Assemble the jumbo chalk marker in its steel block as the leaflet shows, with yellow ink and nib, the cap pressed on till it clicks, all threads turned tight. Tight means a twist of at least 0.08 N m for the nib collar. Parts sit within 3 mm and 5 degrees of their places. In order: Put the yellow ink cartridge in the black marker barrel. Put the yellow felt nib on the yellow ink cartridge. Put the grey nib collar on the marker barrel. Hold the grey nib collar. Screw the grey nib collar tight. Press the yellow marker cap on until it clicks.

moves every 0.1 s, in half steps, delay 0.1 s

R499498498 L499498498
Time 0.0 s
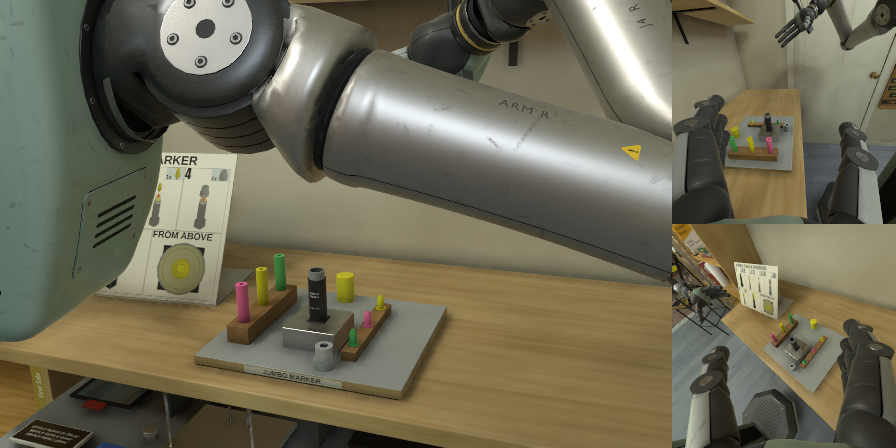C517 R522524459456549575590522539126t500425645i523574647m500574647r477574647e562534347 L413553500596507472472513405126t500576645i523426647m500426647r477426647e310552450

Ri500503499r500503499
Ri500511495r500511495
Ri500520489r500520489
Ri500519489r500519489
Ri500516489r500516489
Ri500511491r500511491
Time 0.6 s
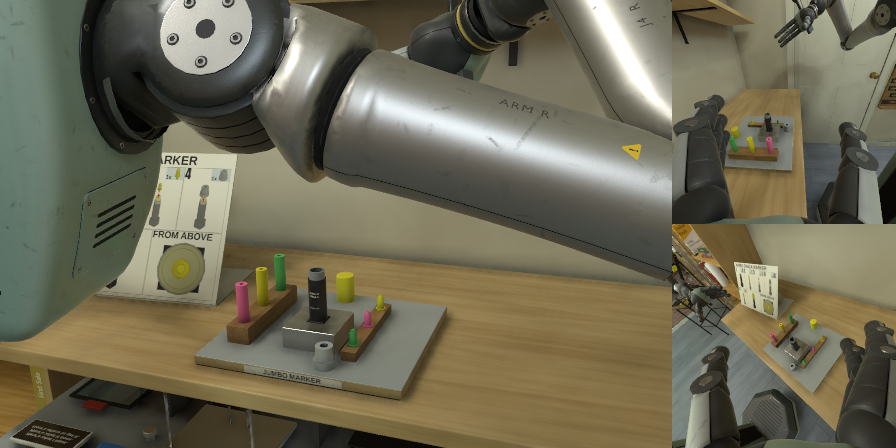C517 R522524459456549575590522539126t500425645i523593636m500574647r477593636e562534347 L413553500596507472472513405126t500576645i523426647m500426647r477426647e310552450

Ri500507494r500507494
hold
hold
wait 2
R497500499499500503500
R499504503500502504500
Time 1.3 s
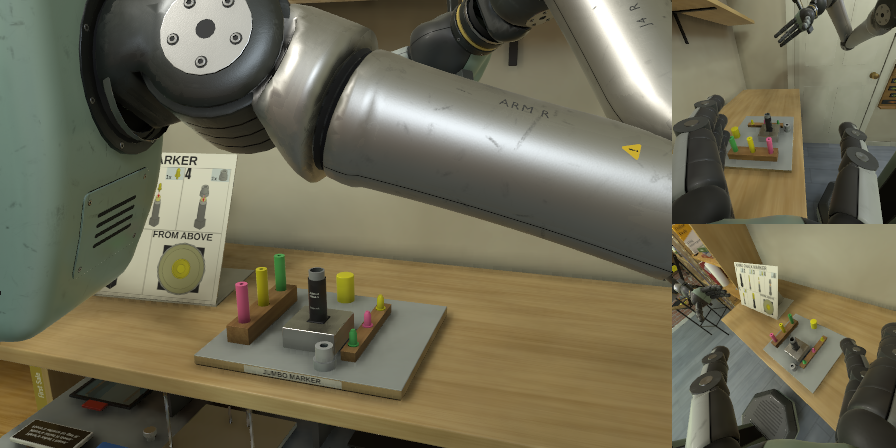C517 R522524459455549575590522539126t500424645i523602629m500574647r477602629e562534347 L413553500596507472472513405126t500576645i523426647m500426647r477426647e310552450

R500506504499502507500e498514510
R498506505498502510500
R497506508498502510500e498516510
R497508511499502512500e497518513
R496508513497504513500e497522517
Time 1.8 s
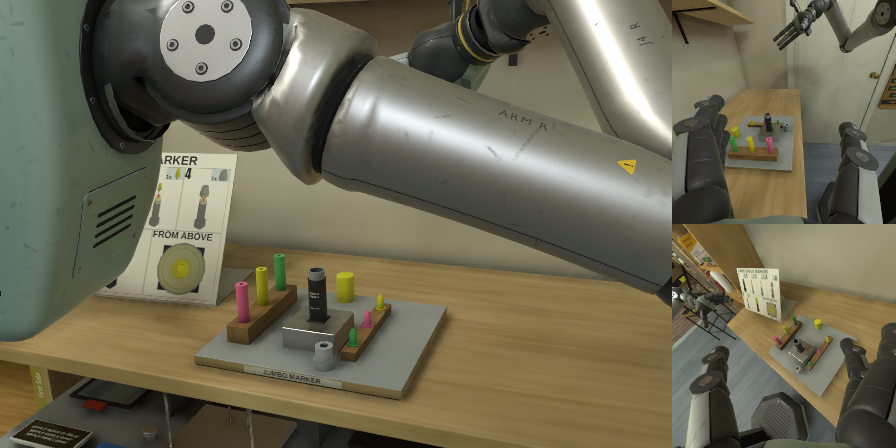C517 R522526462453547575588530537126t500424645i523602629m500574647r477602629e561537349 L413553500596507472472513405126t500576645i523426647m500426647r477426647e310552450

R495512516497502515500e497522521
R491514518496502518500e496526522
R489514522496502518500e495526525
R483514524496500518500e496528531
R478516527494500519500e494532537
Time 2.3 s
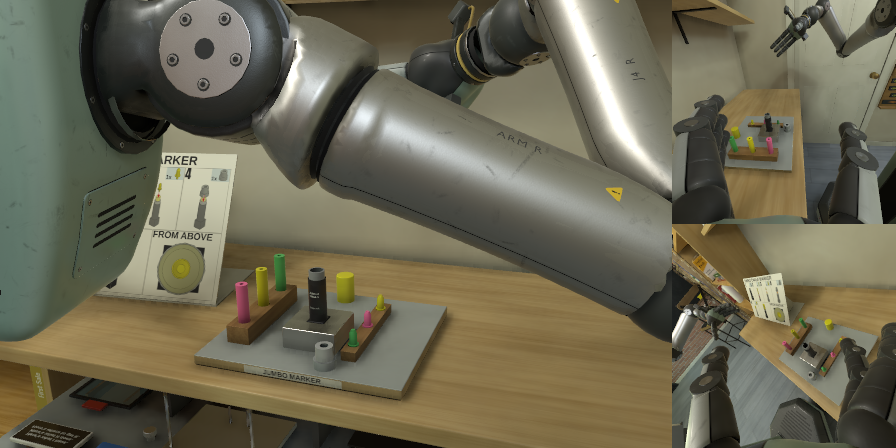C517 R520529467447541574583545534126t500424645i523602629m500574647r477602629e560544355 L413553500596507472472513405126t500576645i523426647m500426647r477426647e310552450

R472518530494498519500e493530539
R467516532494496519500e492526542
R459518534492496520500e491528549
R451516536490494521500e491528554
R446516539489494519500e490524559
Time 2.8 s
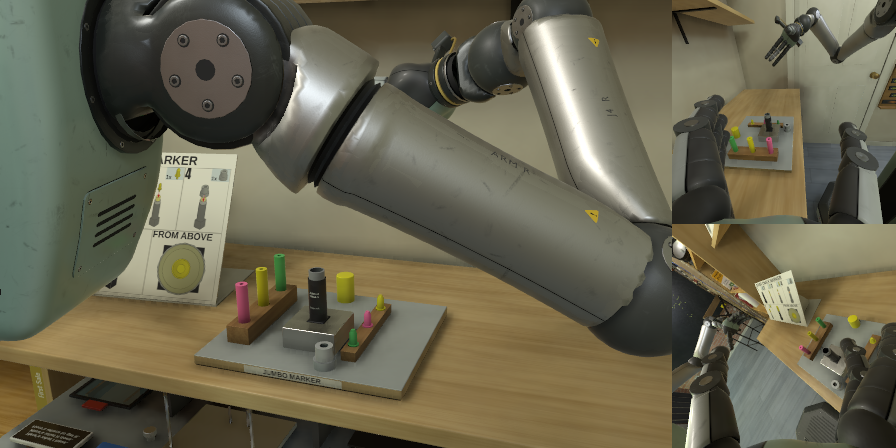C517 R511534477437535569571562533126t500424645i523602629m500574647r477602629e558552366 L413553500596507472472513405126t500576645i523426647m500426647r477426647e310552450

R439514540490492516500e490520564
R430514538489490514500e488516569
R422514537488488513500e486512574
R417512536488486511500e485506577
R413512533488486506500e485500580
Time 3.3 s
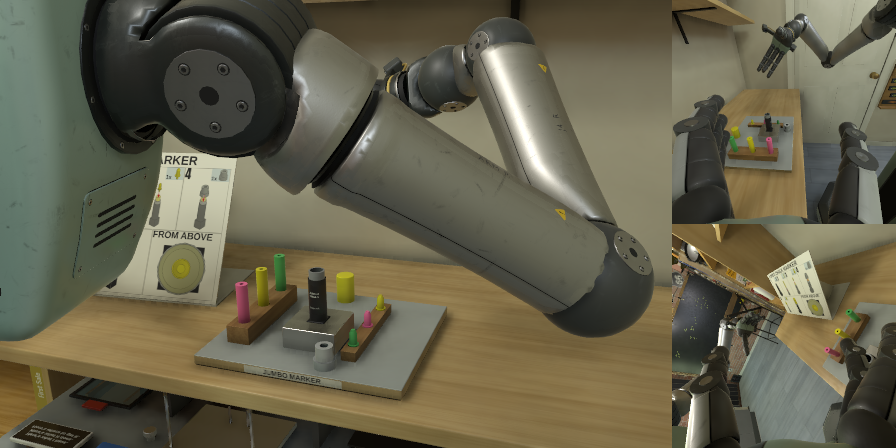C517 R492539489426532559558575532126t500424645i523602629m500574647r477602629e556557384 L413553500596507472472513405126t500576645i523426647m500426647r477426647e310552450

R407512529487486505500e483492581
R405514526487484500500e484486582
R404516520487484496500e482480583
R404518515486486494500e480474580
R407520511486486489500e478464581
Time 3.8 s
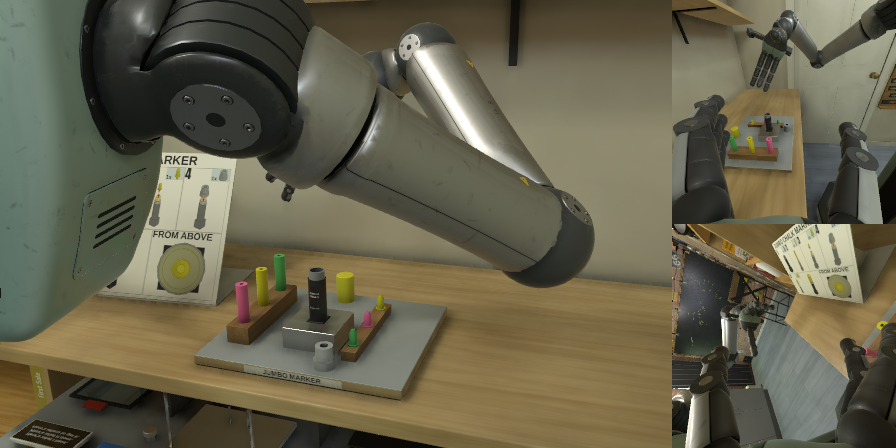C517 R466543497418539543553580529126t500424645i523602629m500574647r477602629e551555406 L413553500596507472472513405126t500576645i523426647m500426647r477426647e310553450

R414524508488486486500e479458578
R421530504488488481500e477454574
R431534501489490479500e475450569
R442536500492492475500e475444565
R453540499493494472500e474438563
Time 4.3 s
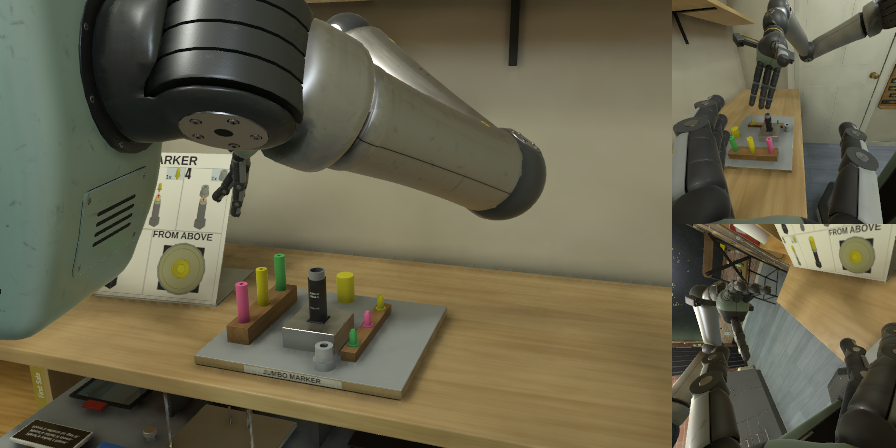C517 R444552499422556528562574527126t500424645i523602629m500574647r477602629e546543426 L412553500596507472472513405126t500576645i523426647m500426647r477426647e310552450

R464542500494496471500e474436556
R478544505496498471500e475434548
R490544507497498468500e474432545
R503540510498500470500e474436538
R514538515500504469500e474434533
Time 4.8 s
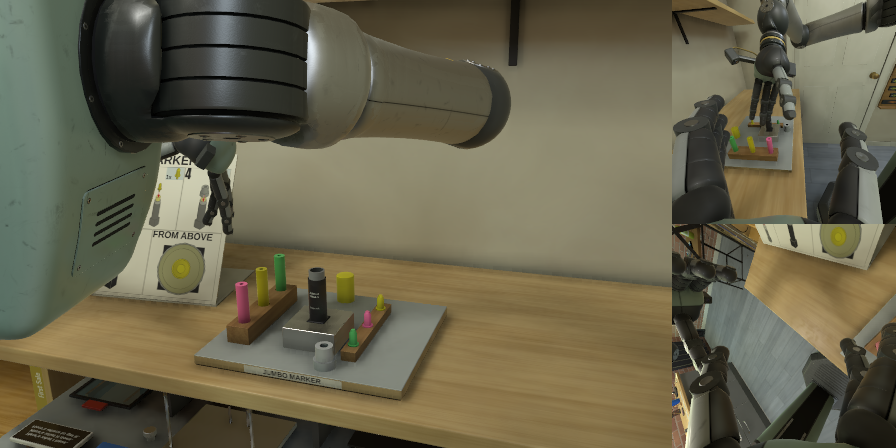C517 R437565501439577522579555526126t500424645i523602629m500574647r477602629e539526440 L412553500596507472472513405126t500576645i523426647m500426647r477426647e310552450

R526536516502506468500e474434529
R534530519503506467500e474434524 Le503500505
R542524521505506470500e476438519 Le504500507
R546520524506508472500e476442514
R550514524506508472500e477444512
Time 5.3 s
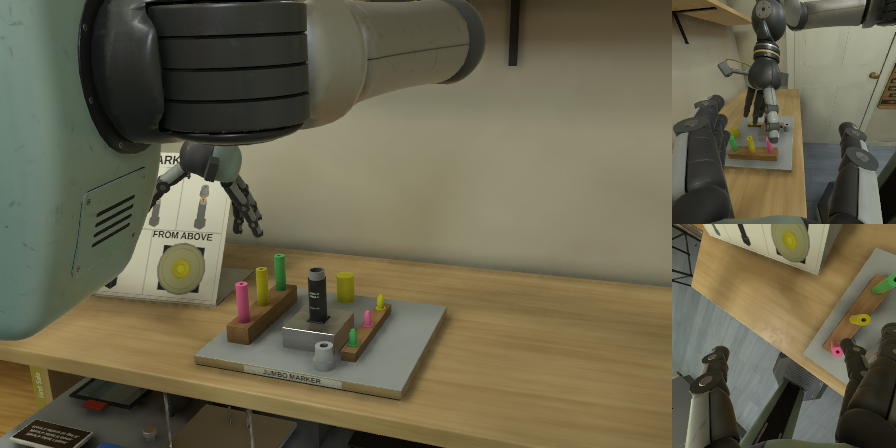C517 R446574507465590526593530521126t500424645i523602629m500574647r477602629e533508447 L412553500596507472471513405126t500576645i523426647m500426647r477426647e310552450

R552508523505508475500e478450509
R552504523506510477500e481458507
R548500520507508478500e482460505
R546496519506508481500e484466504
R542496517505506484500e486474503
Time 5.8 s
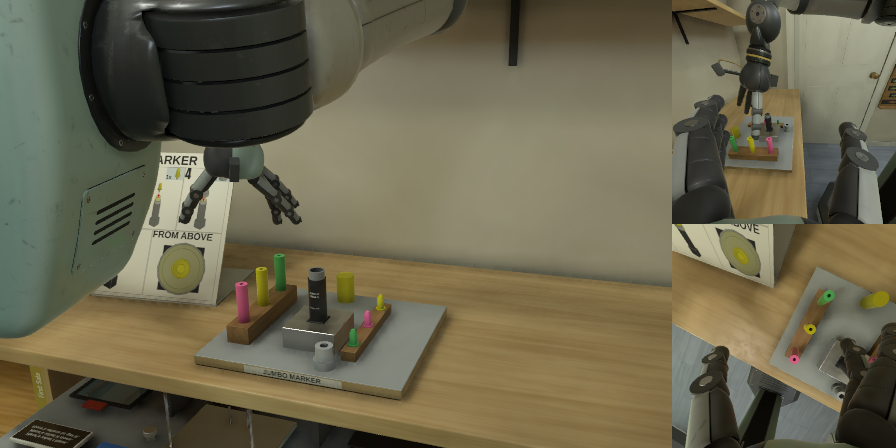C517 R460576514488594533599508515126t500424645i523602629m500574647r477602629e528495449 L412553500596507472472513405126t500576645i523426647m500426647r477426647e310552450

R537494515505506488500e487476502
R530494511503506489500e489480501
R523494506504504491500e489484501
R515496503e494490501
R509496500
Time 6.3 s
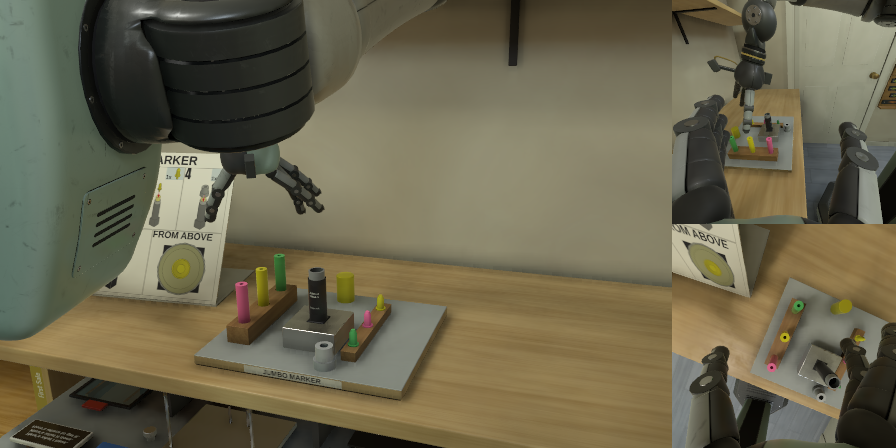C517 R468575518499593536599497510126t500424645i523602629m500574647r477602629e526489449 L412553500596507472472513405126t500576645i523426647m500426647r477426647e310553450

hold
hold
hold
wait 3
R502498495
hold
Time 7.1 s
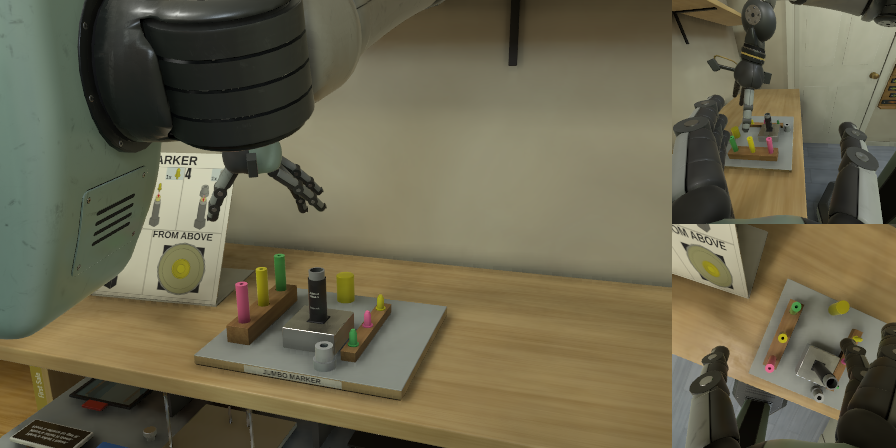C517 R469575518499593537599497510126t500424645i523602629m500574647r477602629e526488449 L412553500596507472472513405126t500576645i523426647m500426647r477426647e310552450

R503496496
hold
hold
R501500497t500503500m500497500
R501504497t500507500m500494500
R501508497t500509500m500491500
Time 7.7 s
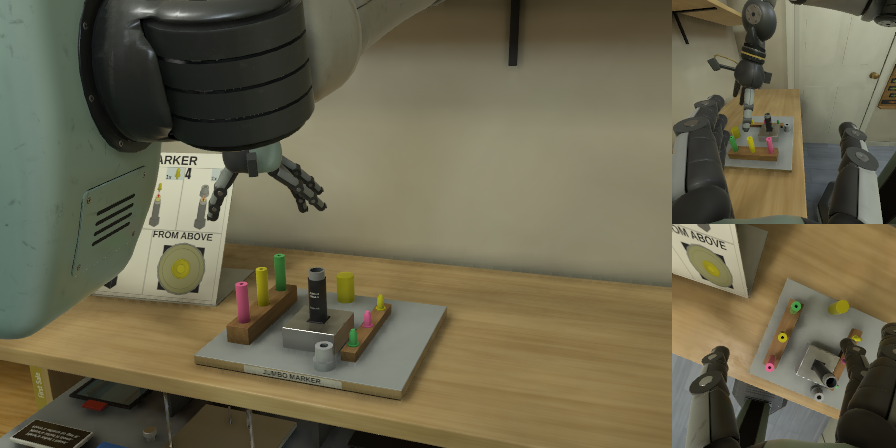C517 R469575518499593537599497510126t500425645i523602629m500573647r477602629e526488449 L412553500596507472472513405126t500576645i523426647m500426647r477426647e310552450

R501510497t500510500m500490500
R501514497t500509500m500490500
R501518497t500508500m500490500
R501522497t500507499m500489499
R501526497t500506499m500489499
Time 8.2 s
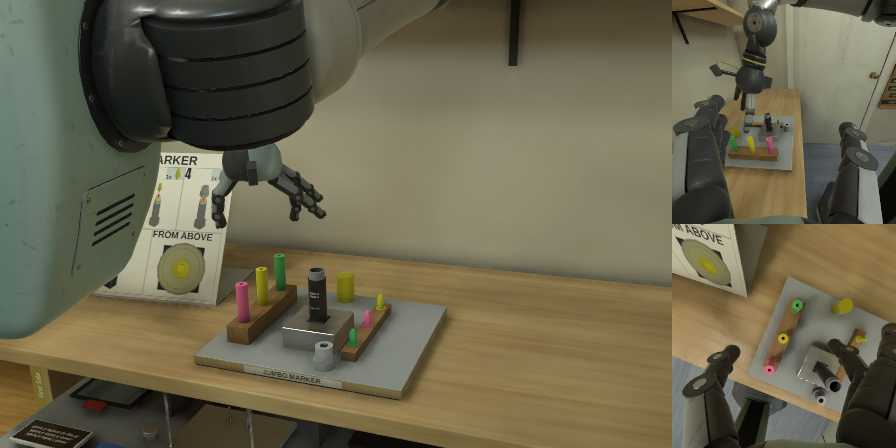C517 R469579518499593537599497510101t500439646i523602629m500558647r477602629e526490449 L412553500596507472472513405126t500576645i523426647m500426647r477426647e310552450

R501532497t500506500m500489500
R501534497502500499500t500507500m500490500
R501536497t500508500m500489500
R501536497t500509500m500489500
R501534497500500500500t500509499m500488500
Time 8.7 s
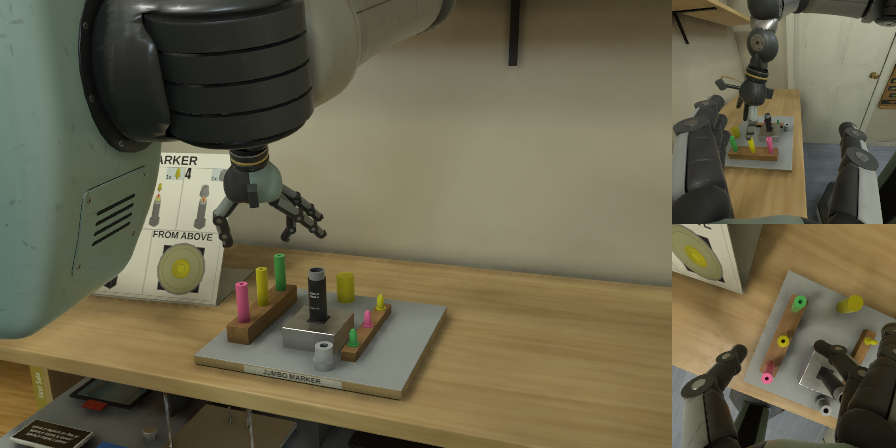C517 R469588518500593537599496510076t500448645i523602629m500541646r477602629e525495451 L412553500596507472472513405126t500576645i523426647m500426647r477426647e310552450

R503530496t500509500m500488500
R504526498t500509500m500494500
R501524497t500509500m500495500
R501522497t500510500m500496500
R503518496t500511500
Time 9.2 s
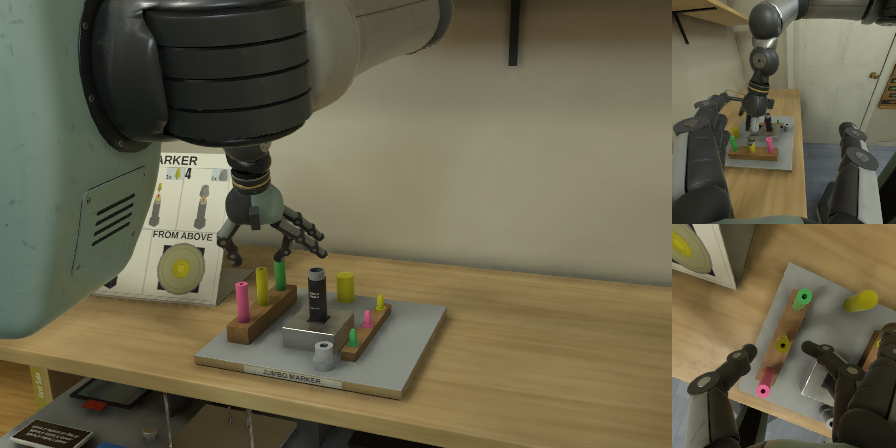C517 R469596518500593537599496510050t500460645i523602629m500528647r477602629e524500452 L412553500596507472472513405126t500576645i523426647m500426647r477426647e310552450

R503516496t500505500m500499500
R501514497t500506498i500499502m500489497r500499502
R501510497t500502500i500501500m500499500r500501500
R501508497t500504500m500502501
R501504497t500504501
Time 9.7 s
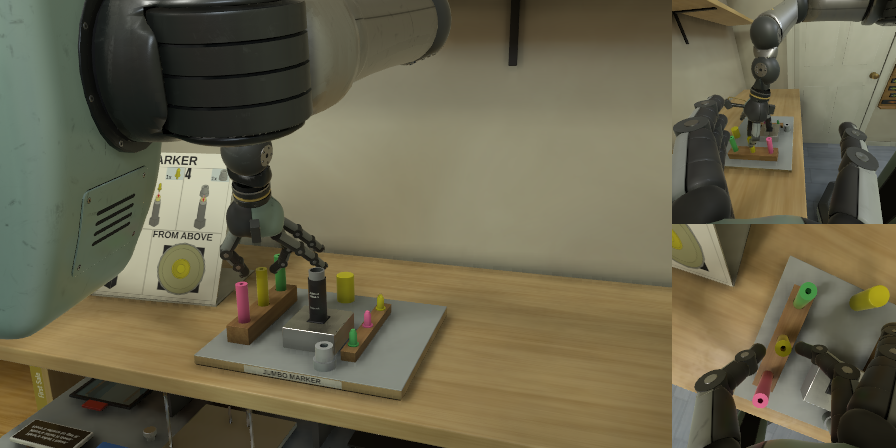C517 R469601518500593537599496510032t500470644i523602629m500520645r477602629e524503453 L412553500596507472472513405126t500576645i523426647m500426647r477426647e310552450

R501502497t500506499i500499501m500492498r500499501
Rt500502500i500501499m500501500r500501499
hold
hold
Rt500503500m500496500
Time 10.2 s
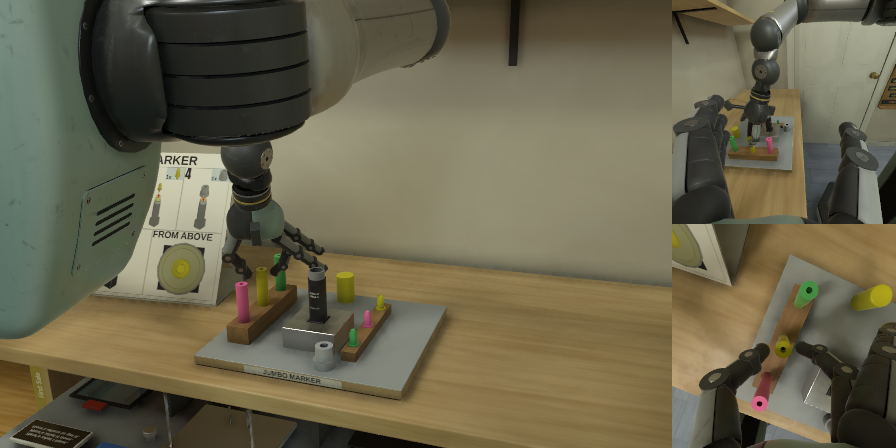C517 R469602518500593537599496510031t500474645i523601630m500522646r477601630e524504453 L412553500596507472472513405126t500576645i523426647m500426647r477426647e310552450

Rt500504500m500495500
Rt500504500
Rt500504500m500495500
Rt500504500m500495500
Rt500504500m500495500
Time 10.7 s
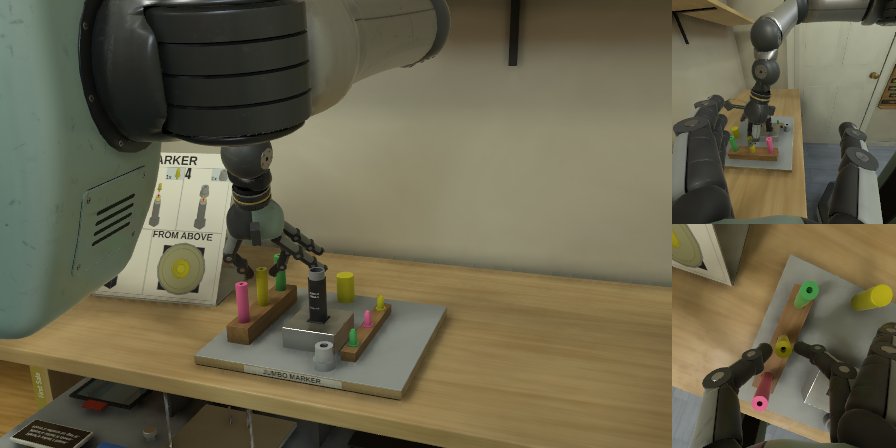C517 R469602518500593537599496510023t500478645i523601630m500518646r477601630e524504453 L412553500596507472472513405126t500576645i523426647m500426647r477426647e310552450

Rt500504500m500495500
Rt500500501m500499500
Rt500504498i500500499m500492496r500500499
Rt500509496i500497503m500485493r500497503
Rt500513494i500494505m500481491r500494505
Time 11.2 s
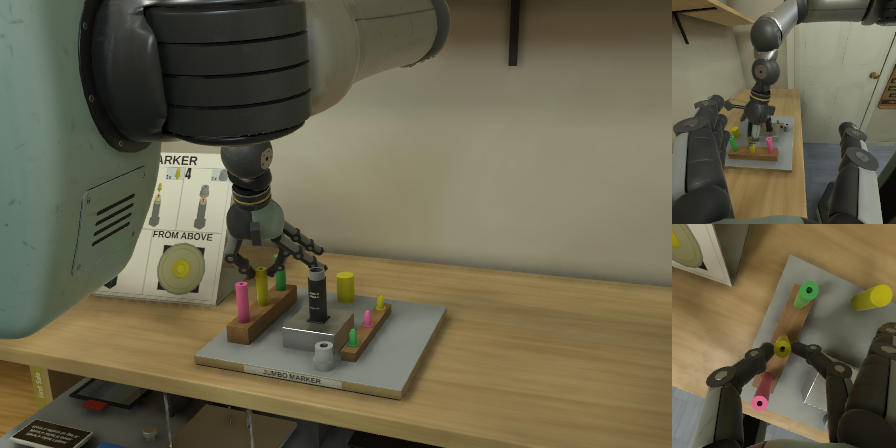C517 R469602518500593537599496510016t500480645i523601631m500514646r477601631e524503453 L412553500596507472472513405126t500576645i523426647m500426647r477426647e310552450

Rt500513495i500493505r500493505
R501492497i500493505m500481492r500493505
R501482497i500494504r500494504
R503468496500502500500t500513495i500493504m500480491r500493504
R503454496i500493504r500493504
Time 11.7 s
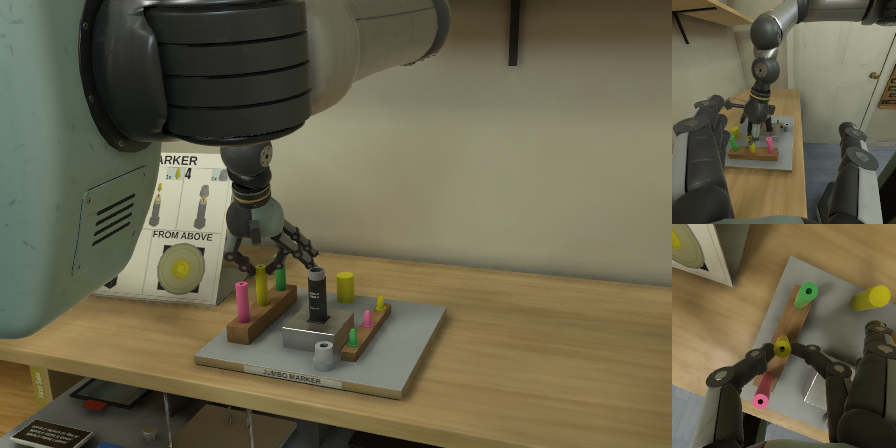C517 R468600518500593537599496510014t500482644i523591638m500513646r477591638e524503453 L412553500596507472472513405126t500576645i523426647m500426647r477426647e310552450

R511442490500506500500i500494504r500494504
R524436477500512500500i500494503r500494503
R535430467500516500500
R544424455500520500500
R551424450500522500500i500497501r500497501
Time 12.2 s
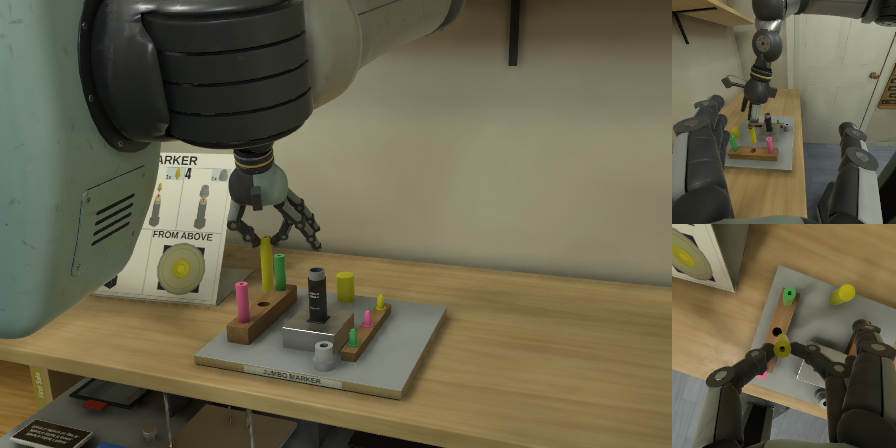C517 R473585514503593537600496502014t500482644i523581644m500513646r477581644e529494449 L412553500596507472472513405126t500576645i523426647m500426647r477426647e310552450

R556426447499522498500e531440460
R554436448499522498500e522422455
R551448450498520501500e518430452
R544466455498516501500e520458460
R536492464497512499500
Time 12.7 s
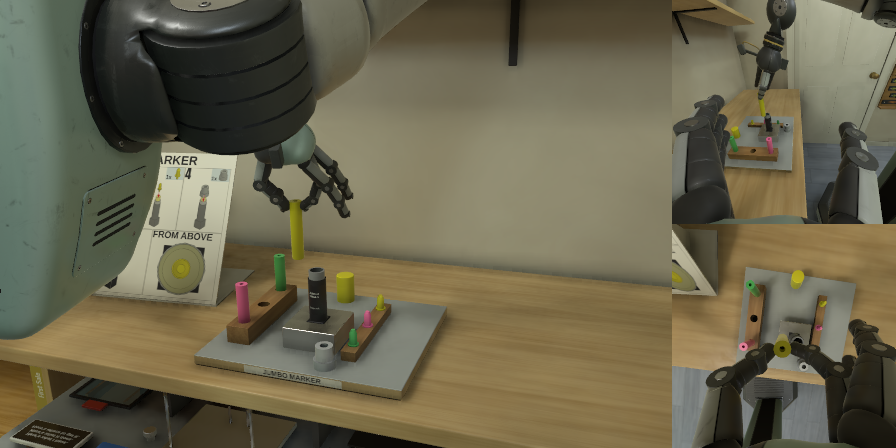C517 R487567500510593536598497482014t500482644i523578645m500513646r477578645e538477436 L412553500596507472472513405126t500576645i523426647m500426647r477426647e310552450

R524508477499508498500
R511516490500504500500
R503514496500502500500
hold
hold
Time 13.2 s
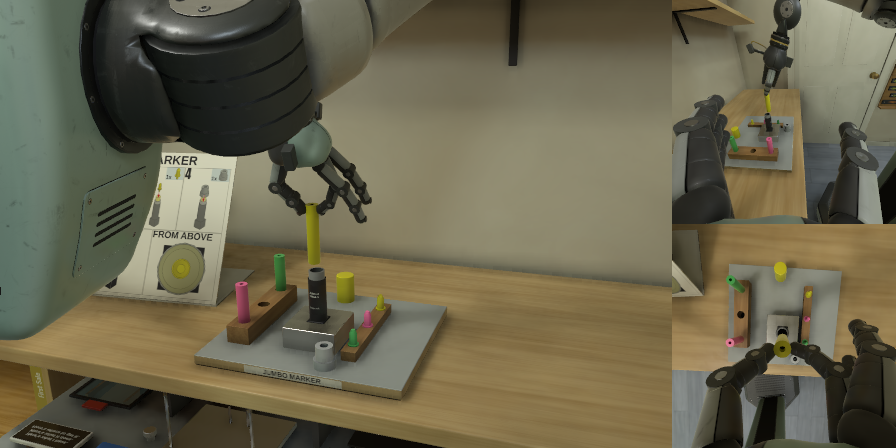C517 R492568495512593535597496475014t500482644i523578645m500513646r477578645e541477433 L413553500596507472472513405126t500576645i523426647m500426647r477426647e310552450

hold
hold
R503504505
R505510511
R504512507
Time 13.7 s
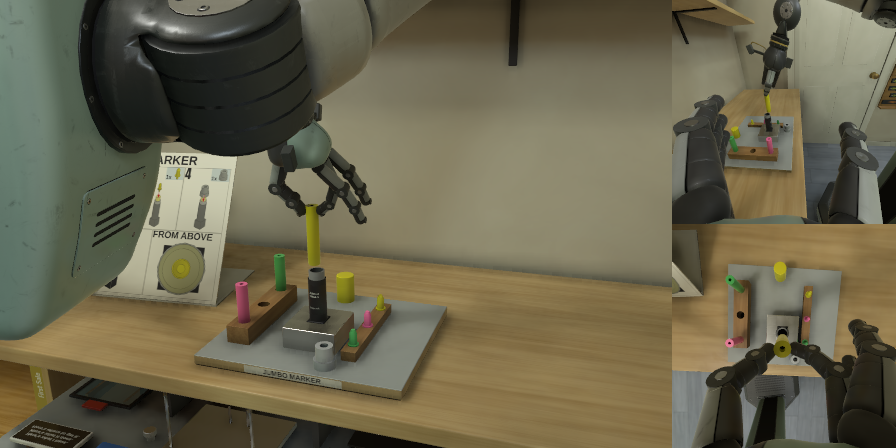C517 R492569496513593535597496475014t500482644i523578645m500513646r477578645e541477433 L412553500596507472472513405126t500576645i523426647m500426647r477426647e310552450

R503510501
R502508499
R501506497
R500506496
R500506496
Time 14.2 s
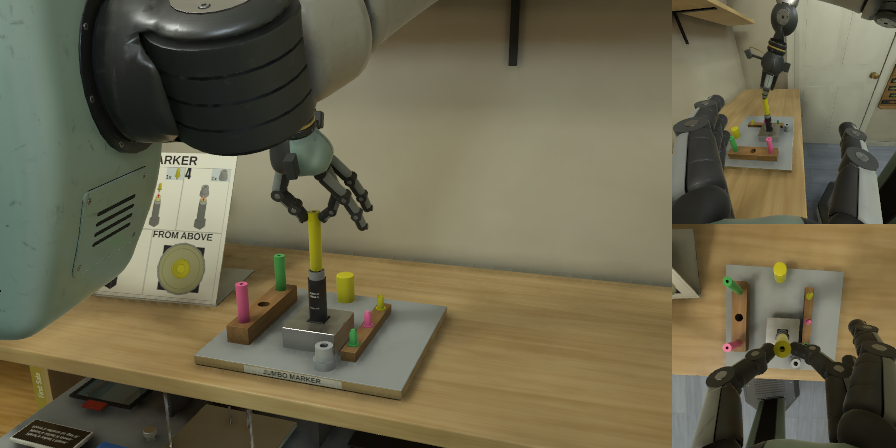C517 R493572497513593535597496475014t500482644i523578645m500513646r477578645e540479434 L412553500596507472472513405126t500576645i523426647m500426647r477426647e310552450

R501504497
hold
hold
hold
R501508497
R501520497
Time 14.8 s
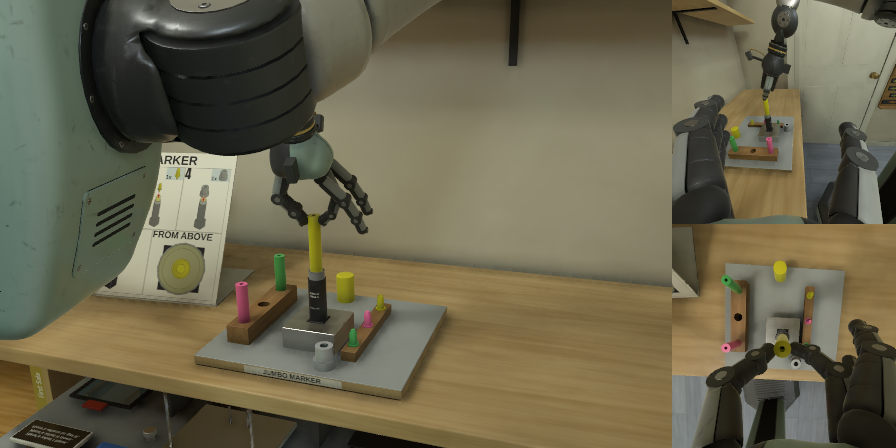C517 R493573497513593535597496475014t500482644i523578645m500513646r477578645e540479435 L412553500596507472472513405126t500576645i523426647m500426647r477426647e310552450

R501534497
R501546497
R503552496
R503550496
R501540497
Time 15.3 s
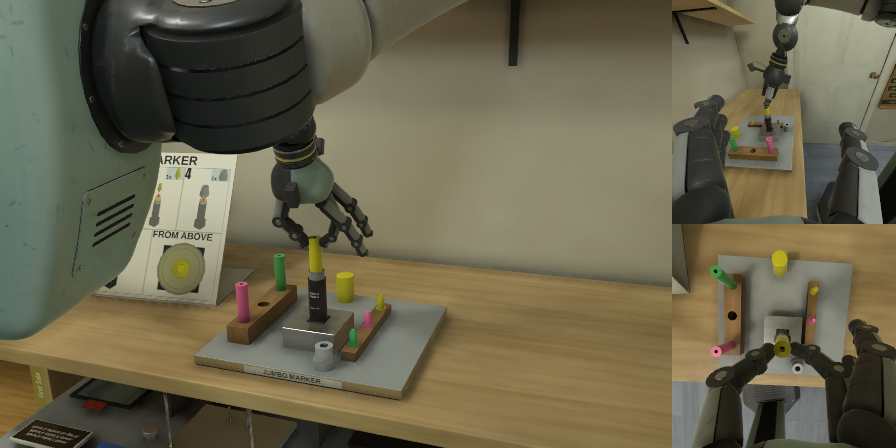C517 R493583497513593534597496475014t500482644i523578645m500513646r477578645e540486438 L412553500596507472472513405126t500576645i523426647m500426647r477426647e310552450

R501528497
R500516496
R501512497
R501506497
hold
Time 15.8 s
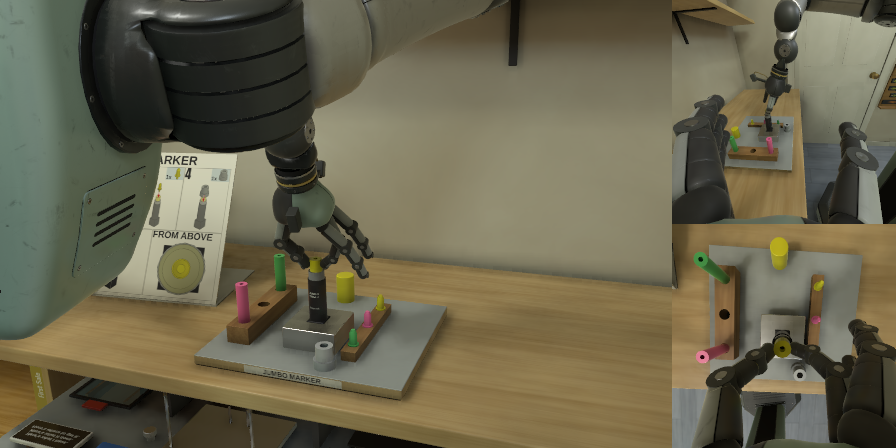C517 R493591497513593535597496475014t500482644i523578645m500513646r477578645e540490439 L412553500596507472472513405126t500576645i523426647m500426647r477426647e310552450

hold
Rt500507498m500490496
Rt500501500m500499500
R501498497500502500500t500499500m500501500
Re495494503
R501498497t500499499m500500499
R501496497t500499500m500501500
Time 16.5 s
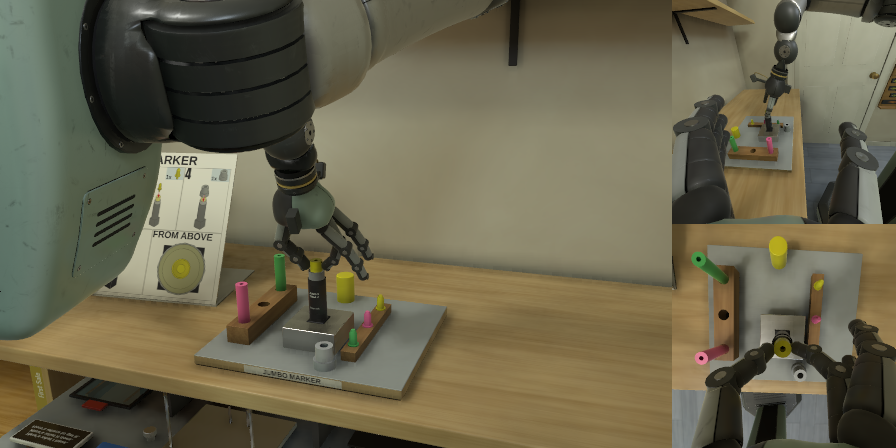C517 R493591497513593534597496474017t500480644i523578645m500515646r477578645e540490440 L412553500596507472472513405126t500576645i523426647m500426647r477426647e310552450

R501488497t500496500m500504500
R502478499t500496500
R513470507500498500500i500510495m500505500r500510495
R526468516i500514492m500504500r500514492
R545486531i500514492r500514492
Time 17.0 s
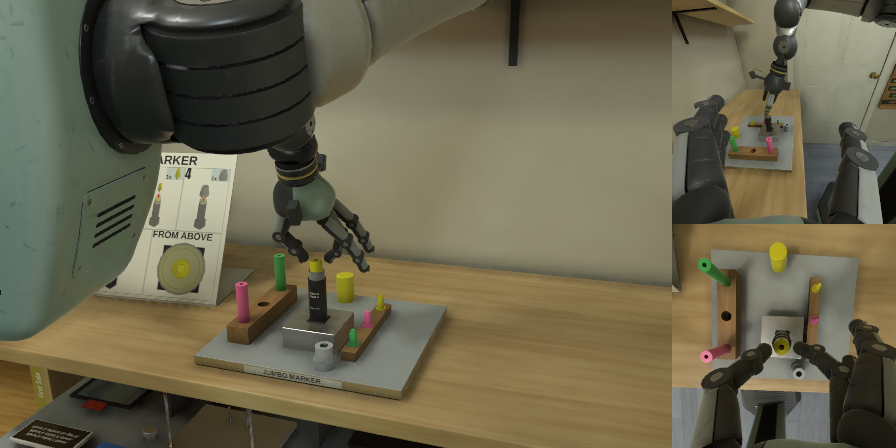C517 R494587498513593534597496475025t500476644i523580644m500519646r477580644e540487438 L412553500596507472472513405126t500576645i523426647m500426647r477426647e310553450

R563510544t500500501i500513491r500513491
R570534550i500511492r500511492
R570546550502500499500i500508494r500508494
R562554542m500501500
R554556535501500497500
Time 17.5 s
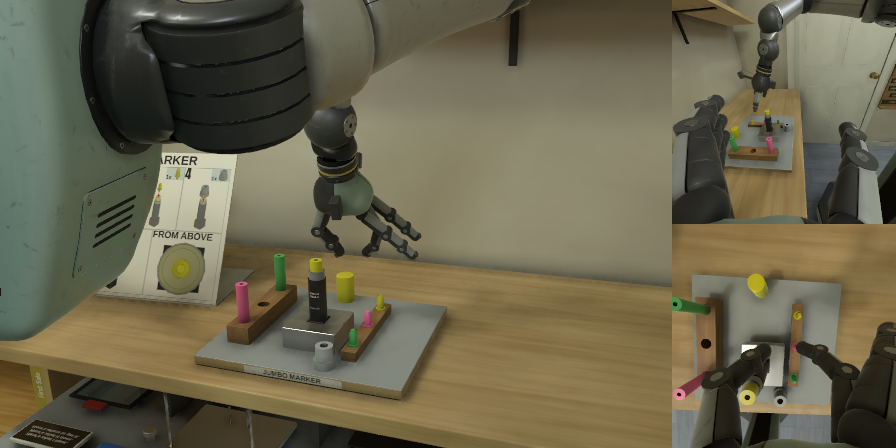C517 R509592510513593534597496475028t500476645i523601631m500522646r477601631e544492436 L413553500596507472472513405126t500576645i523426647m500426647r477426647e310553450

R537552524i500501499r500501499
R523548515
R513534507e492518511
R504520500
R501508497
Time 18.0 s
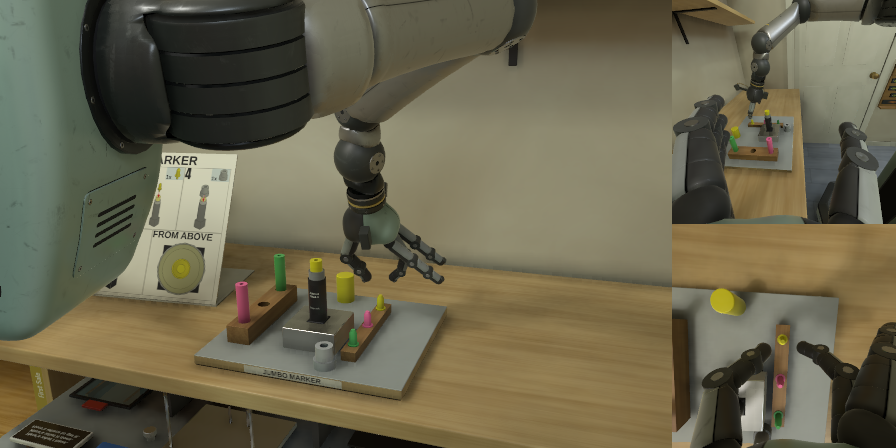C517 R519605516514593534597495475029t500476645i523601630m500523646r477601630e544500438 L413553500596507472472513405126t500576645i523426647m500426647r477426647e310552450

hold
hold
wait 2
R500508500t500502500m500499501
R499520503t500504500m500496501
R498534501t500504500
